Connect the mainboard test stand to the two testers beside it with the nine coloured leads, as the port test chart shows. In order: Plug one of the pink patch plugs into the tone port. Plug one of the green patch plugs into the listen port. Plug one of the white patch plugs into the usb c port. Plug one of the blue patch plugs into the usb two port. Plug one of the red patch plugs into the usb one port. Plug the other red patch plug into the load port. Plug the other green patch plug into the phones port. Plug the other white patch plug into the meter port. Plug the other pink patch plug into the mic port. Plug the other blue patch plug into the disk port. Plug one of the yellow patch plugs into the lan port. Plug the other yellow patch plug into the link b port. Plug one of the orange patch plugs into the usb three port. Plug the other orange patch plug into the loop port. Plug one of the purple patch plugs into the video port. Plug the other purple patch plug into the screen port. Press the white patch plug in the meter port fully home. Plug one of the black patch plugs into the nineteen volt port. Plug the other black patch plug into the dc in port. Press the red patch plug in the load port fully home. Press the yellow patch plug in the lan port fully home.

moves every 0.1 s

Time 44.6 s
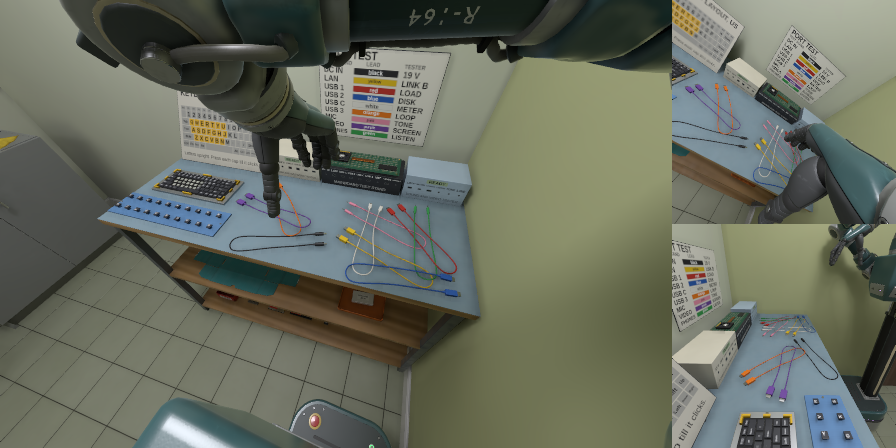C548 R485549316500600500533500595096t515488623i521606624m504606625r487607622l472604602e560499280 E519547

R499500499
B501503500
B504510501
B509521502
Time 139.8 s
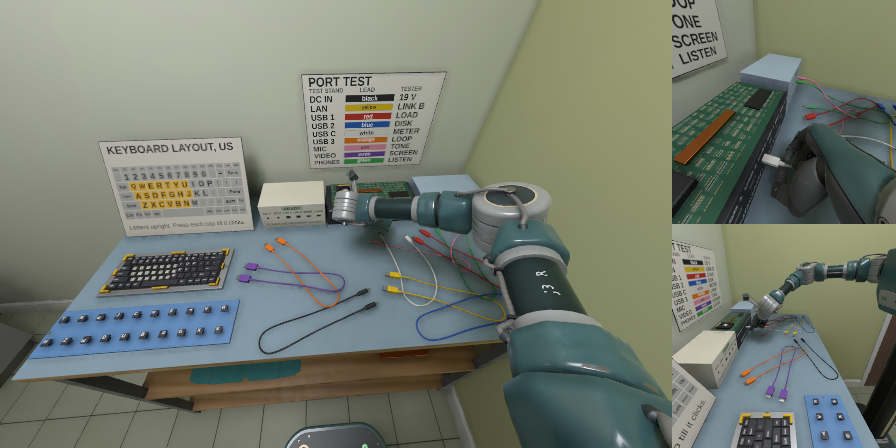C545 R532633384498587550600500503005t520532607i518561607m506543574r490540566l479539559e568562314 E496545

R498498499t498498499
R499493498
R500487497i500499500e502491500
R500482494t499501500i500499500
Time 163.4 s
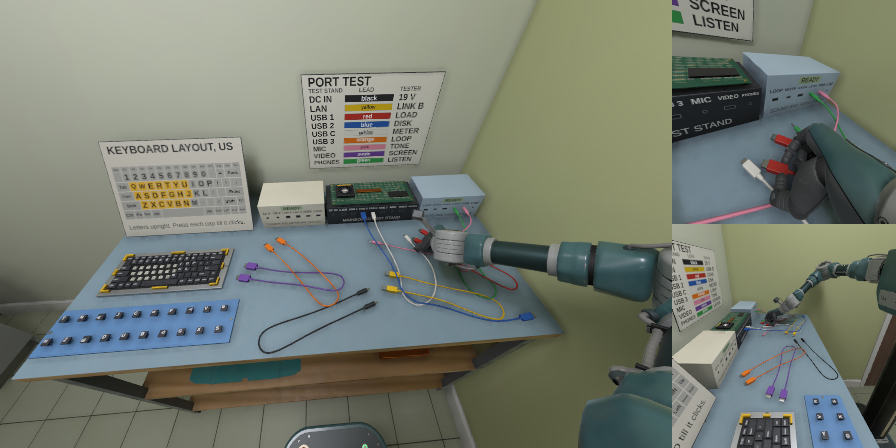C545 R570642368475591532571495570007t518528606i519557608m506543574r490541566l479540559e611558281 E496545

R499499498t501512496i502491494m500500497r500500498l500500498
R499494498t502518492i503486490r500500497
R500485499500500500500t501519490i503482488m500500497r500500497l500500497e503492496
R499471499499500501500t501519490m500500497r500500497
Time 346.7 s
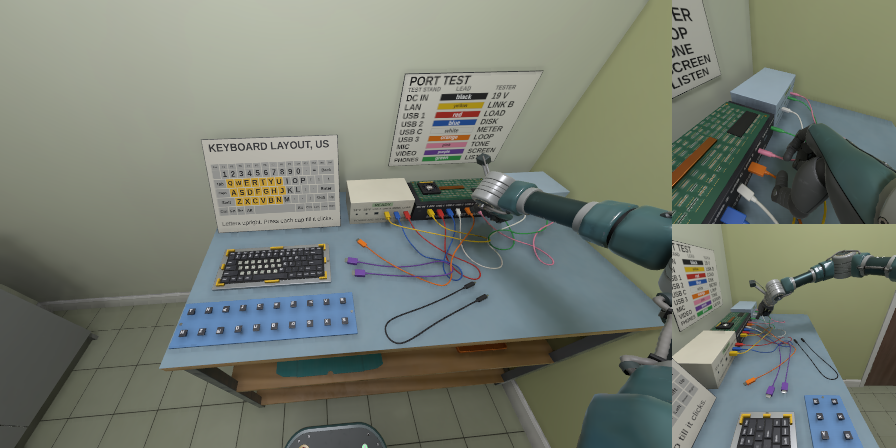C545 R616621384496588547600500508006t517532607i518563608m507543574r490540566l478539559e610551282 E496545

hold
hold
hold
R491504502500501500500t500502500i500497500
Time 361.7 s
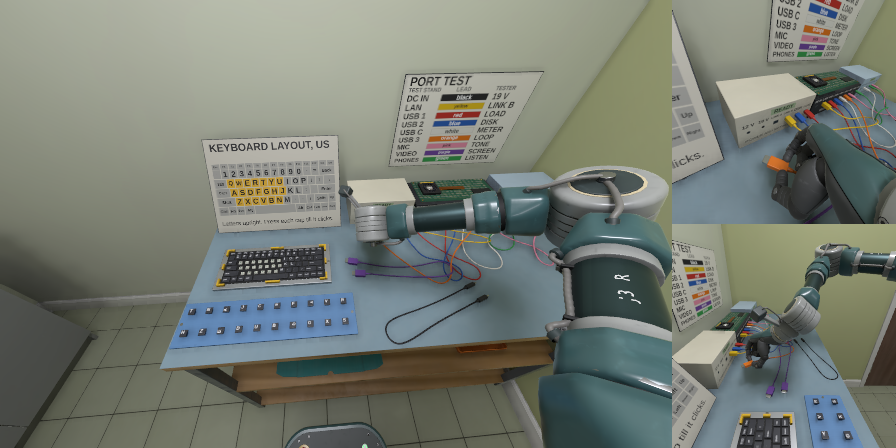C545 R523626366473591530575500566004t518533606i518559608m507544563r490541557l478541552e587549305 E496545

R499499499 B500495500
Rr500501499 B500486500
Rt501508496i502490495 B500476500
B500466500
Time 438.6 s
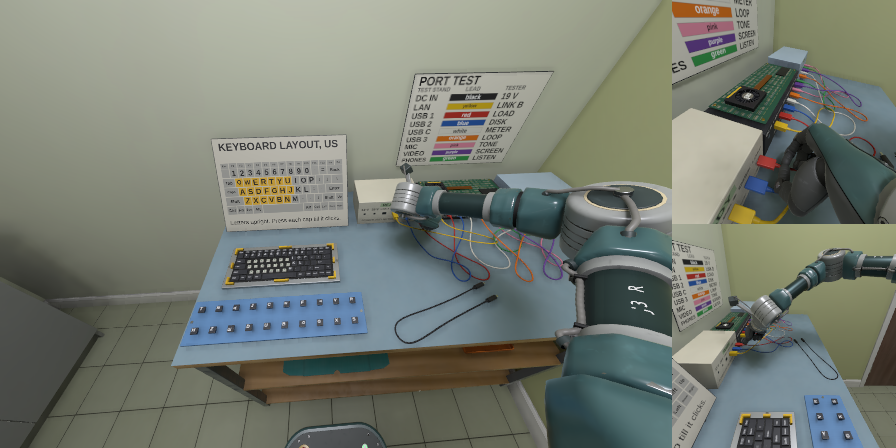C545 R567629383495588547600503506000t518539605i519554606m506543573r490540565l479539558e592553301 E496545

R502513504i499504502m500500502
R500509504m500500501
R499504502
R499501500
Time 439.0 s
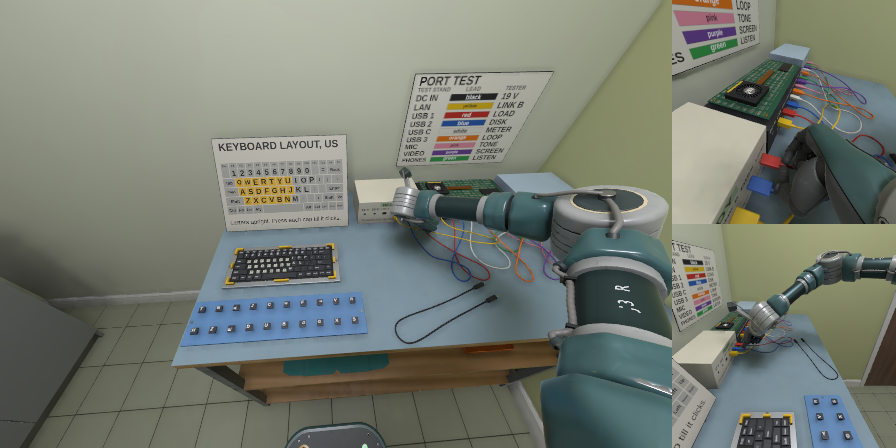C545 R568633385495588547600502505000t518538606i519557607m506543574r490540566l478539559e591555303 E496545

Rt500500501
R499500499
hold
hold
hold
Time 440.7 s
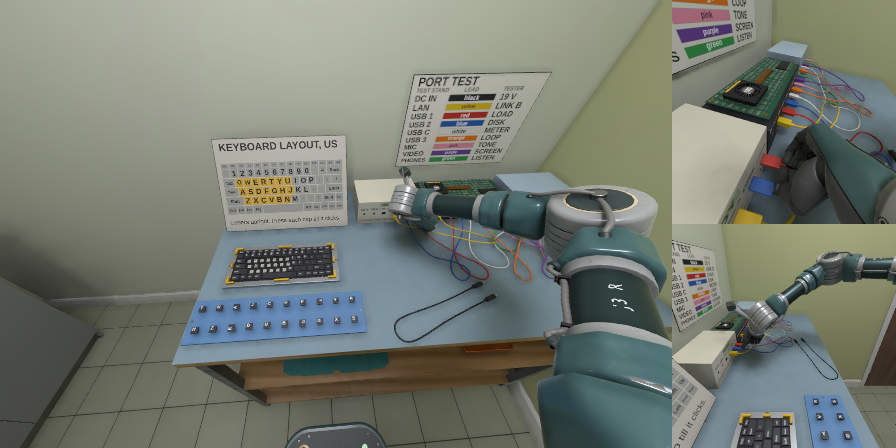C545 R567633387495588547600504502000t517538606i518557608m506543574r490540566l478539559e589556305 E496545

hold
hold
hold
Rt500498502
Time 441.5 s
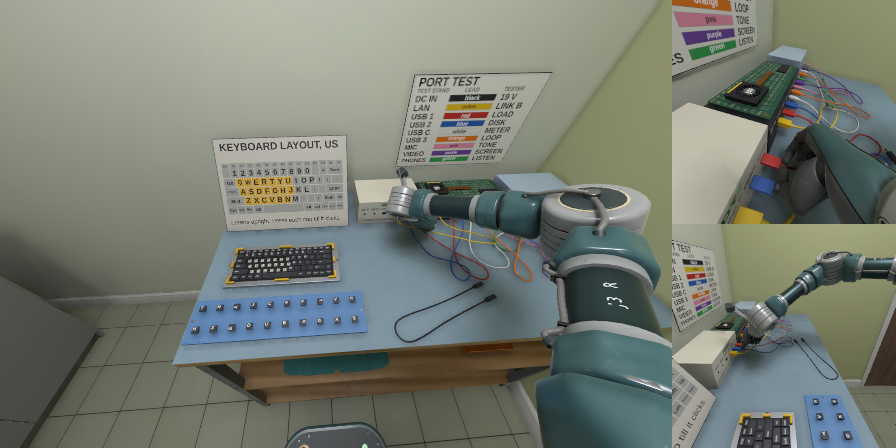C545 R567633387498588547600501503000t518538606i518557608m506543574r490540566l478539559e588556306 E496545

R498498507
R497498507500498498500e495497504
R496498508t500498501e493496505
R497497508500498502500
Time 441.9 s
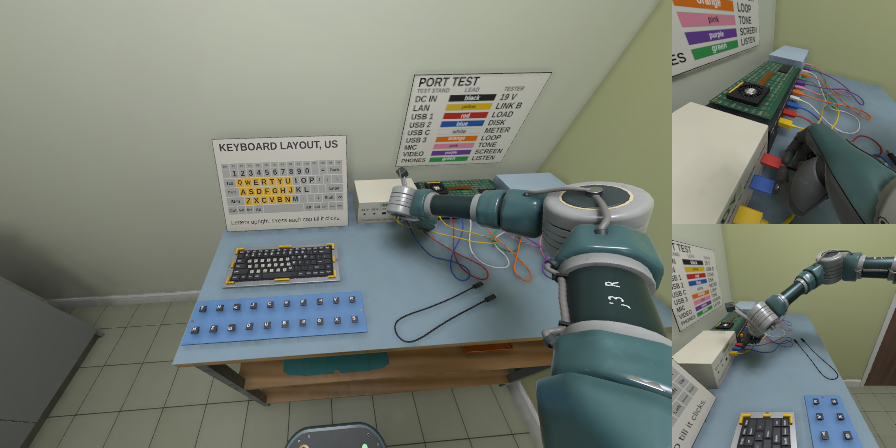C545 R567633387497589546600501505000t518538606i518557608m506543574r490540566l478539559e588555306 E496545

R498498508501498504500
R498499508501498498500t499498501
R497500508501498495500
R497500508500498499500
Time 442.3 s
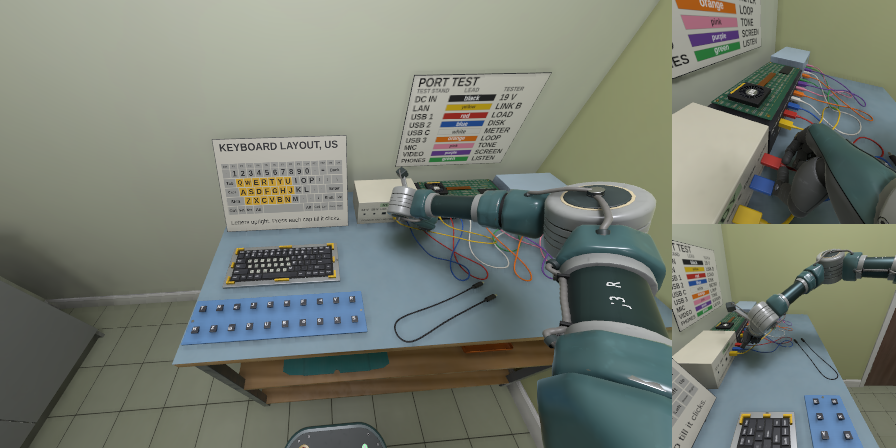C545 R567633387497588547600500506000t518537606i519556607m506543574r490540566l478539559e588555306 E496545

R497499508500498503500
hold
Rt499499502
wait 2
R498499505
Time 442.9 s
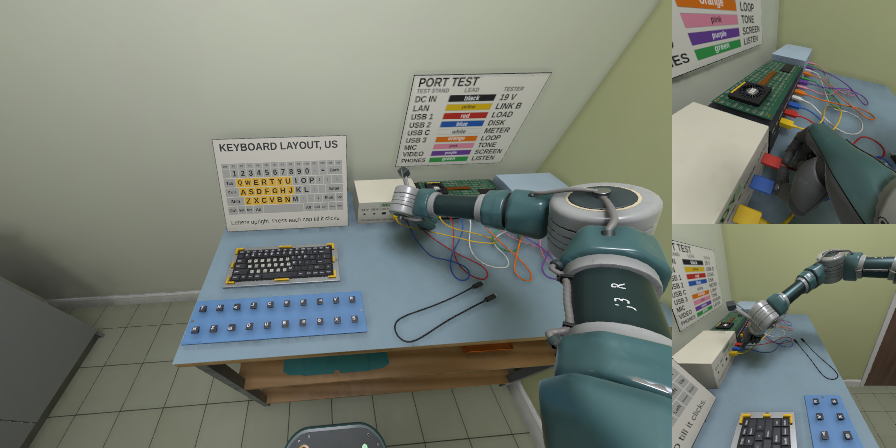C545 R567632387494588547600503507000t518537606i519556607m506543574r490540566l478539559e589555305 E496545

R499499502
R499498500t499499501
R499496497i500500501
R499491496
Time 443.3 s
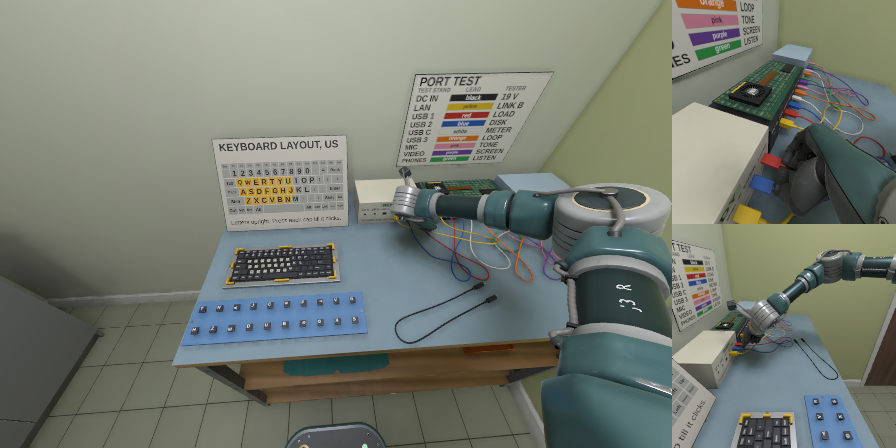C545 R567632385494588547600503508000t517537608i519556608m506543574r490540566l478539559e591554303 E496545

R499485494t500501499
R501482487500500499500
R504482481500500498500i500500499
R505484480500500498500
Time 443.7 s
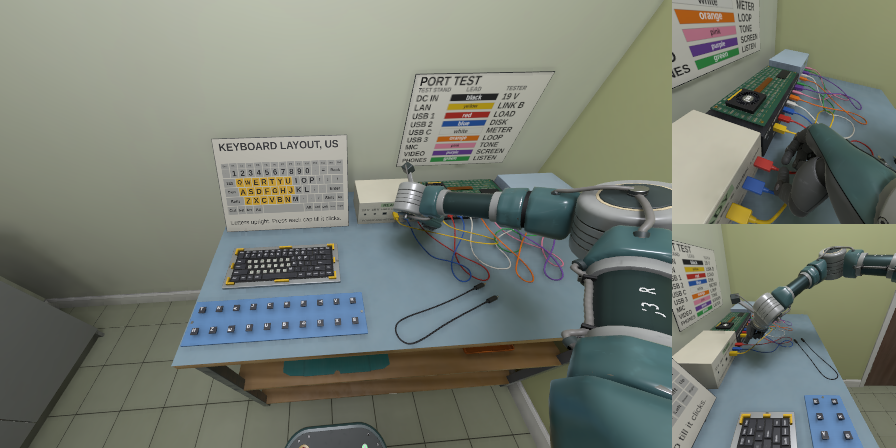C545 R568626381495588547600502508000t517537607i519557609m506543574r490540566l478539559e595551299 E496545

R504488484500501498500
R501493490
hold
hold
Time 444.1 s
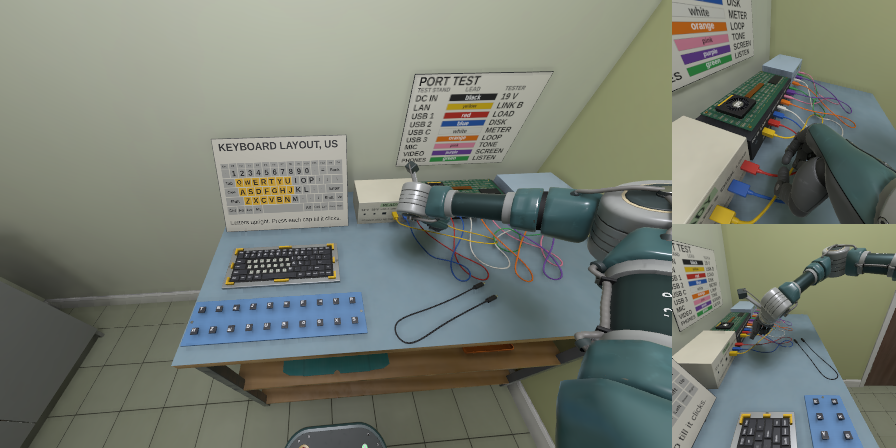C545 R569623377497588547600500507000t517537607i519557608m506543574r490540566l478539559e597549297 E496545

hold
hold
R492503503500499501500
R484508508
R478511512500498501500
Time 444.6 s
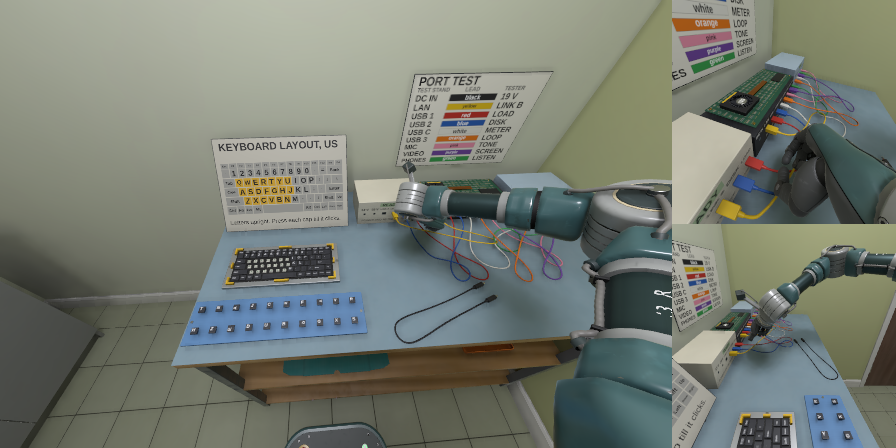C545 R566624379495588547600501508000t517538607i519557608m506543574r490540566l478539559e595550299 E496545

R477512513500498501500
R483514510
R491515507501499501500
R497512505
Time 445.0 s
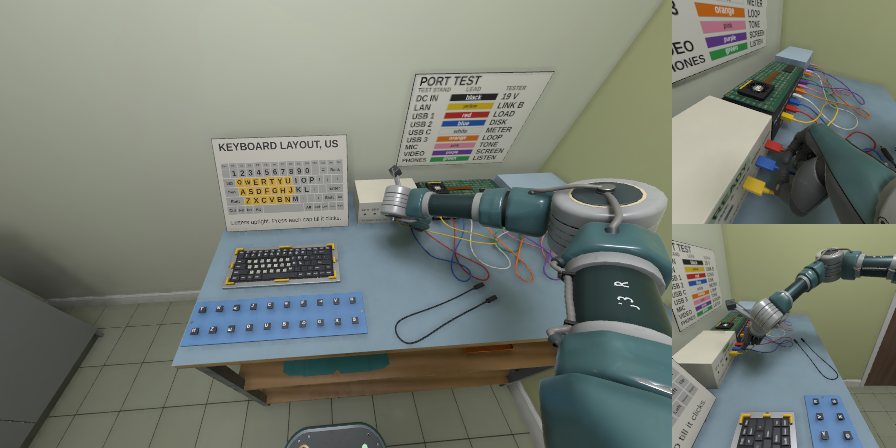C545 R559630383493588546599502510000t517537607i519557608m506543574r490540566l478539559e589554304 E496545

R499509504
R498504502500500500500
hold
R499499499t501500500
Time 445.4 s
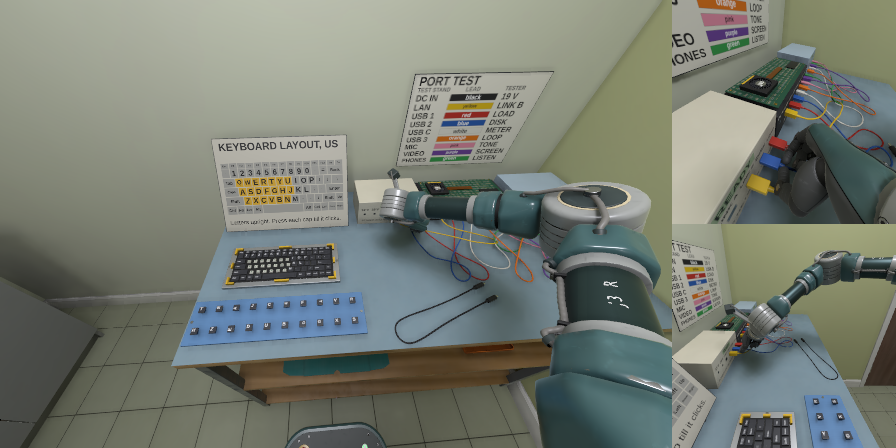C545 R559633385493588547599503510000t517538607i519557608m506543574r490540566l478539559e588555305 E496545

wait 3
R499500499
R499500500
R499500501
R499500502
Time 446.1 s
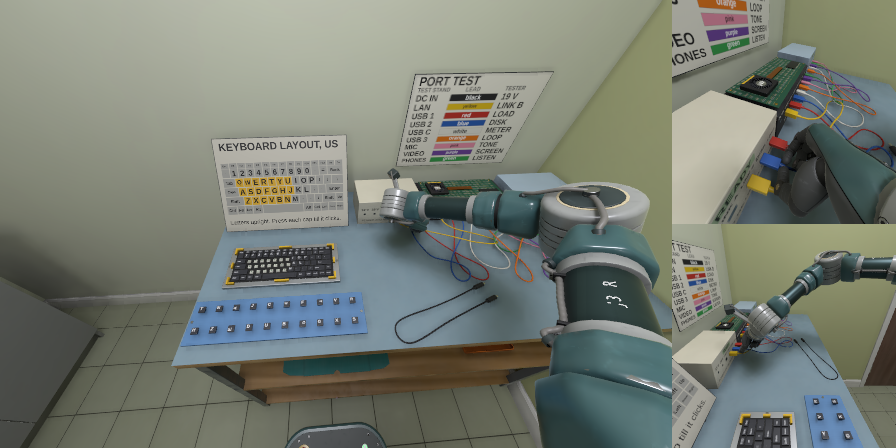C545 R559633385493588547599503510000t517538606i519557608m506543574r490540566l478539559e588555305 E496545

R498500502500500502500
R498500503
R498499503500500499500t501499500
R498499504500500496500
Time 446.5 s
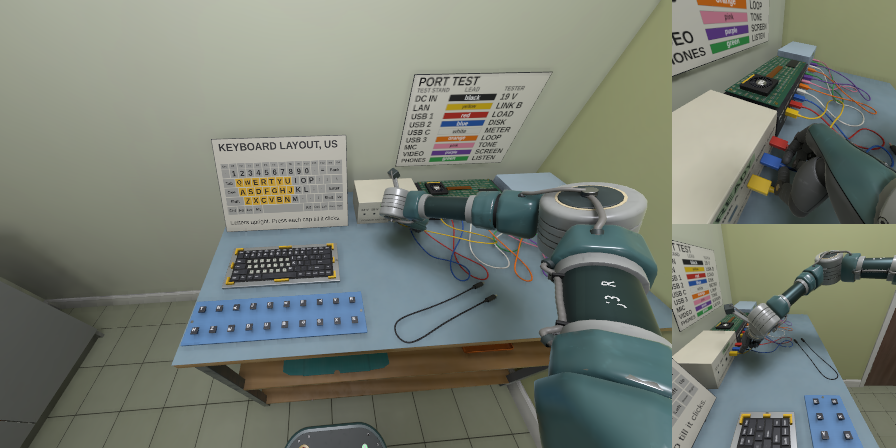C545 R559633386493588546599503510000t517538606i519557607m506543574r490540566l478539559e587556306 E496545

R498499504500501499500
R497499505501501503500i500500501
hold
R497498506501500499500t502500501
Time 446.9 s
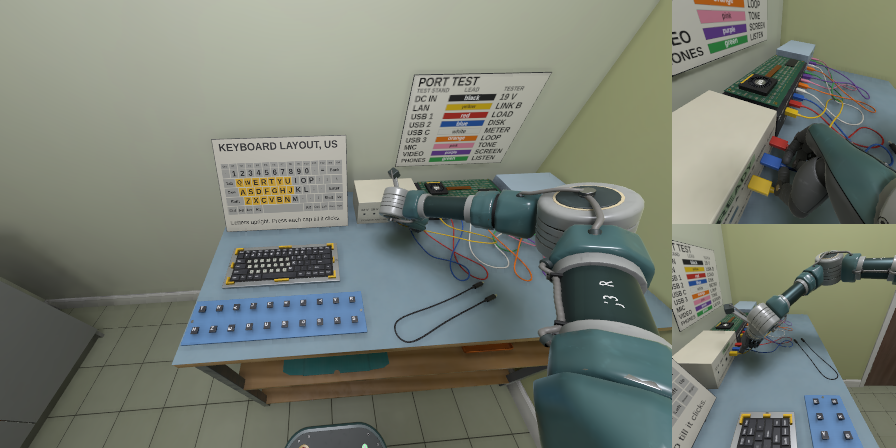C545 R559633386492588547600504509000t517537606i519556607m506543574r490540566l478539559e587556306 E496545

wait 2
R498499506
Ri499500502
hold
Rt503499501
hold
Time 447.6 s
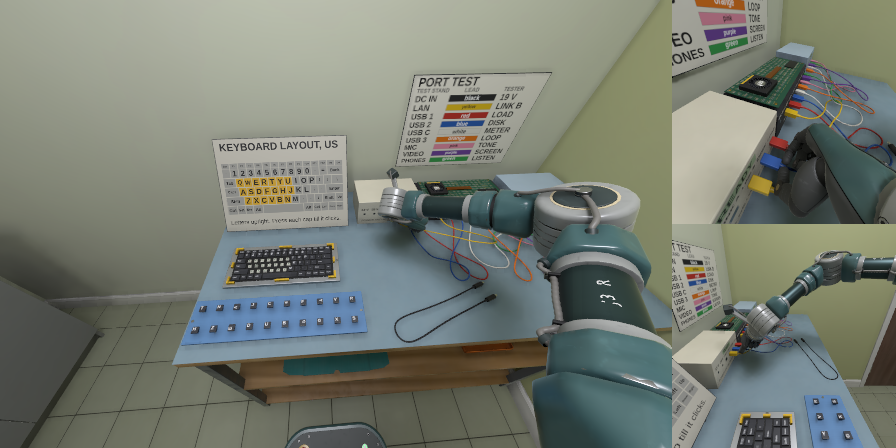C545 R559633386494588547600503508000t517537606i519556607m506543574r490540566l478539559e586556307 E496545

R498499503i500501503
R498498500
R499497499e501495500
R499494497i499502501
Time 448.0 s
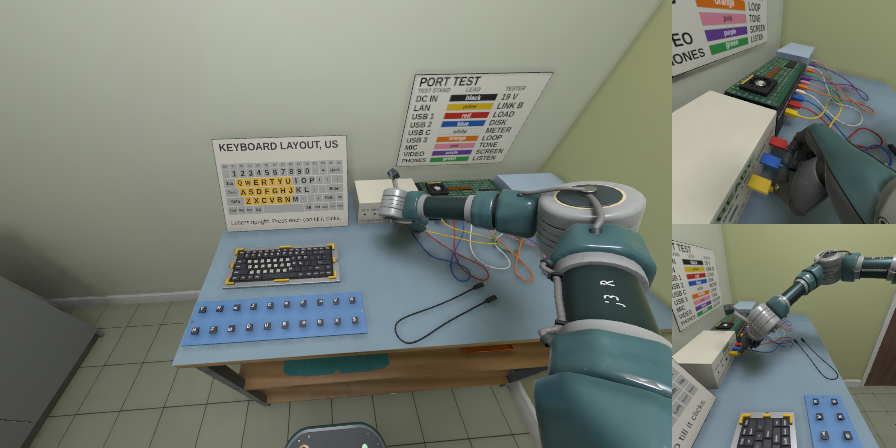C545 R559633385493588547600503509000t518537607i519556609m506543574r490540566l478539559e587555305 E496545

R499488496t502500500
R500484494499500499500t501500500
R502482491498501498500t499500500i500499499
R501485490497501497500t498500499i500499498
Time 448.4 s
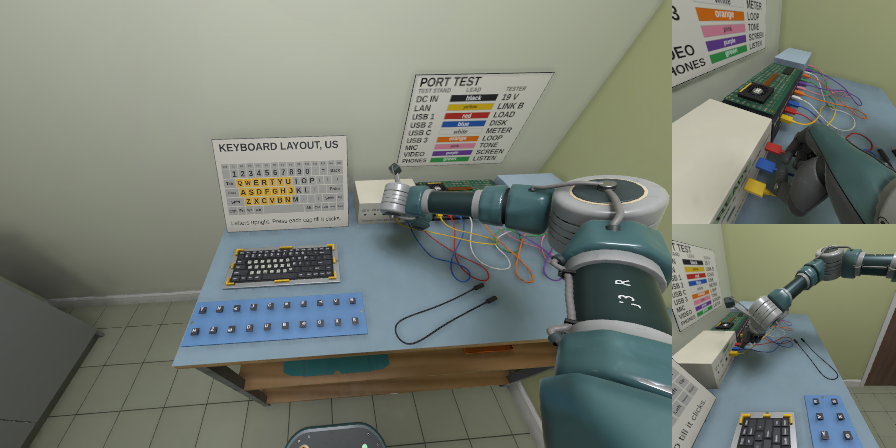C545 R560627382495589545600501508000t519537607i518557609m506543574r490540566l478539559e589552304 E496545

R501491493t498500500
R500496497499501499500
hold
hold
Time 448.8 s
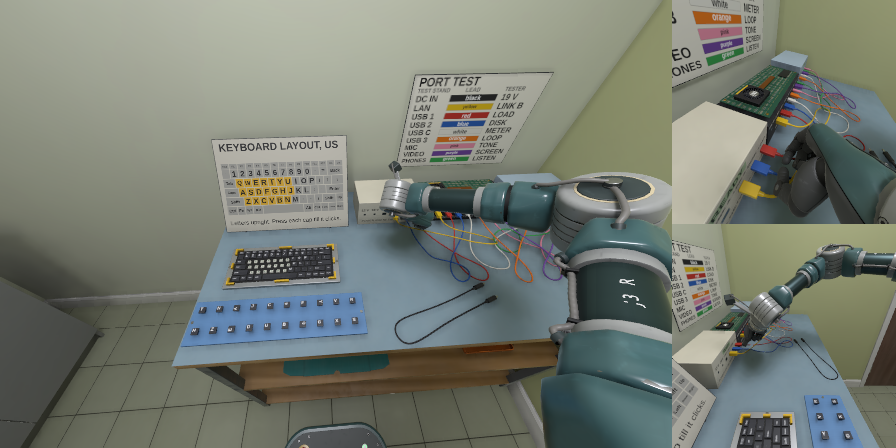C545 R560626381497590544600500507000t517537607i519556608m506543574r490540566l478539559e589551304 E496545

R504500489499506500500t500497500i500503500
R511500478497514500500t500491501i499509500
R519500464496524500500t500492500
R525500454495531501500
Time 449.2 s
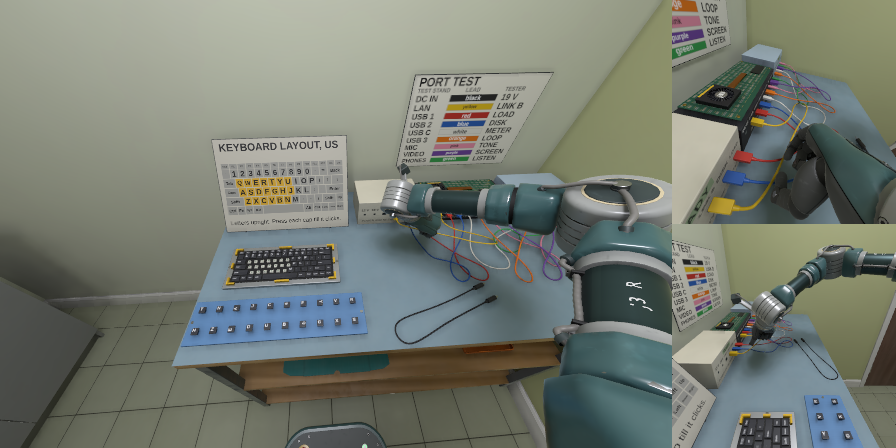C545 R566626371507591540599500483010t517529607i518565608m506543574r490540566l478539559e591551303 E496545

R529500447494536502500
R531500444494538503500
R531500443494539503500e520502482
R532500443494539504500e521497480
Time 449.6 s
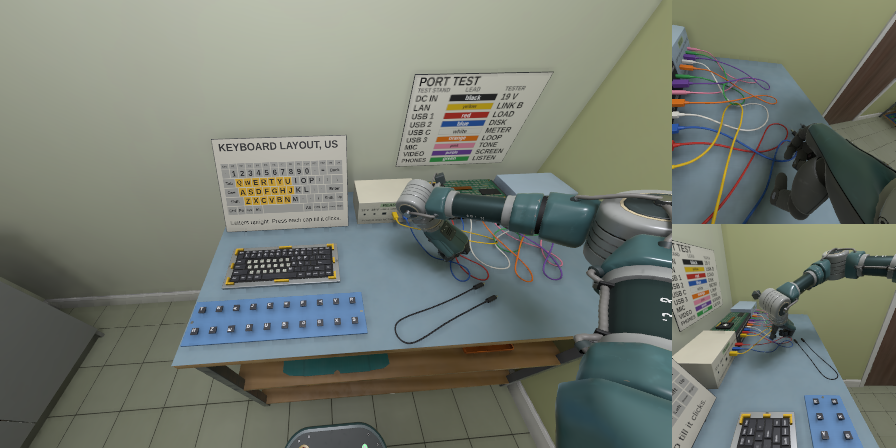C545 R578626351519594528581501441011t517529607i518565608m506543574r490540566l478539559e598552297 E496545

R530499446495538504500e524495475
R527500451496534504500
R518508466497524503500
R509515482498513502500
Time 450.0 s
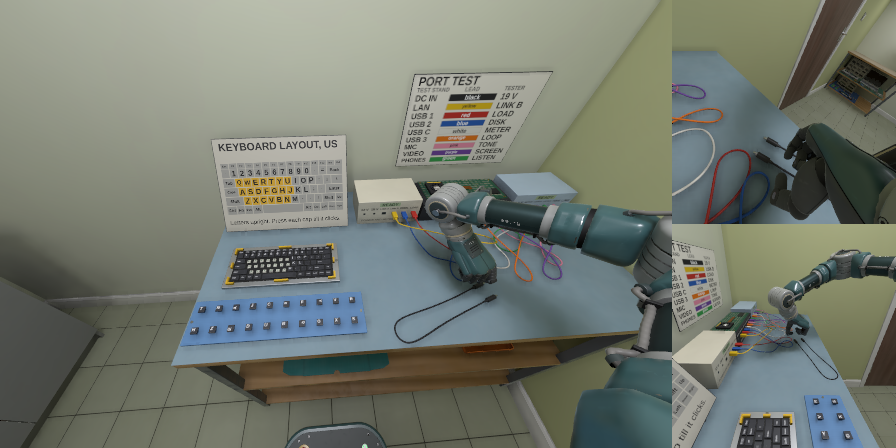C545 R589627332524596513546500411011t517529607i518565608m506543574r490540566l478539559e607552287 E496545

R502512494
hold
hold
hold
hold
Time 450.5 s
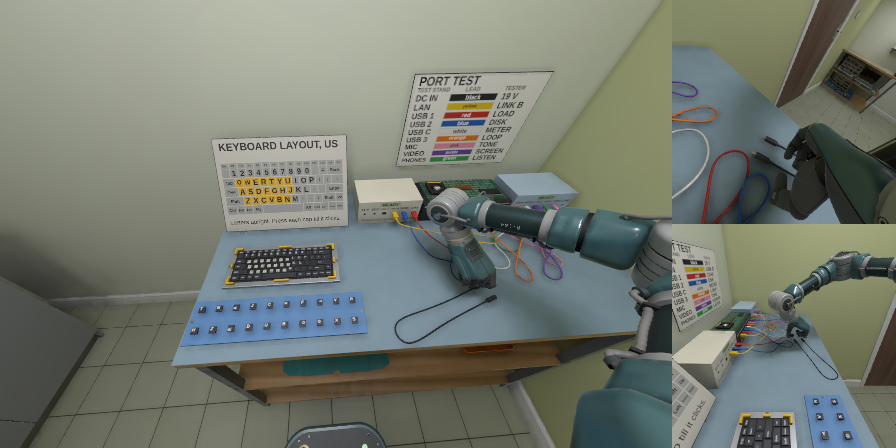C545 R590630330524597511543500410011t517529607i518565608m506543574r490540566l478539559e607553287 E496545

hold
R505506498500501500500t500502499i500498499
R511512497500502500500t500505498i500496498m500500498r500500499l501500499
R516518496500503500500t500502499i500499499m500500499r500500501l501500500
R517520496501503500500t501504499i501496499m500500498r500500499l500500499
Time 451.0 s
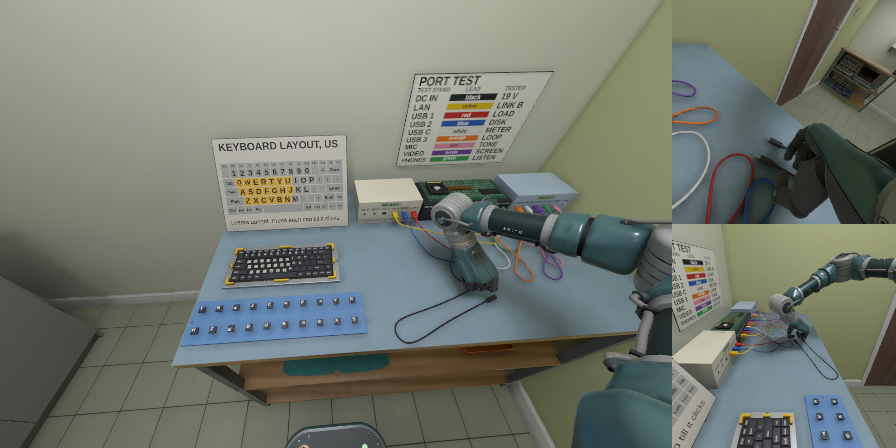C545 R593634330524597510541500409007t517532605i518563607m506543573r490540565l479539559e608555286 E496545

R514521496t501506498i501494498m500500497r500500497l500500497
R509519496500501500500t500497501i500501501m500500501r500500501l500500501
R503515498t499496502r500500502
R500512499i499504502l500500502
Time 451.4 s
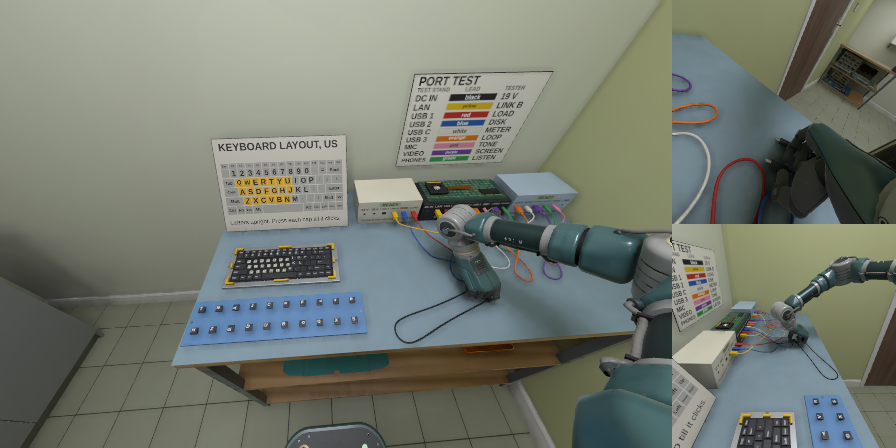C545 R598642328524597510539500408004t518533605i518561606m506543572r490540565l479539558e608558285 E496545

hold
hold
hold
R499501500t500499501
